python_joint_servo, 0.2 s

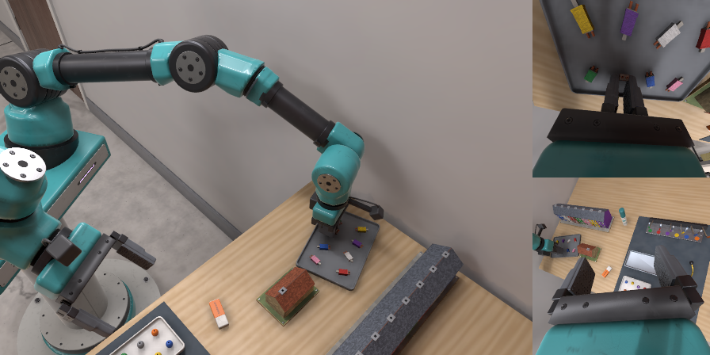R joints -4 11 119 60 -18 112, 578 -287 1088, 84 -2 -54, -7 -99 -7, 94. L joints -1 71 46 158 -62 -4, 820 118 808, 5 -1 -100, -25 -97 0, 12. Camera 841 -504 1626, -19 66 -73, 96 28 1
right.servo_j([-0.070, 0.192, 2.083, 1.052, -0.309, 1.950])
right.gripper.move(0.094)
left.servo_j([-0.018, 1.243, 0.798, 2.759, -1.090, -0.062])
left.gripper.move(0.012)

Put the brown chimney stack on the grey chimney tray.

right.servo_j([-0.070, 0.193, 2.083, 1.052, -0.308, 1.951])
left.servo_j([-0.018, 1.263, 0.767, 2.758, -1.102, -0.066])
left.gripper.move(0.010)
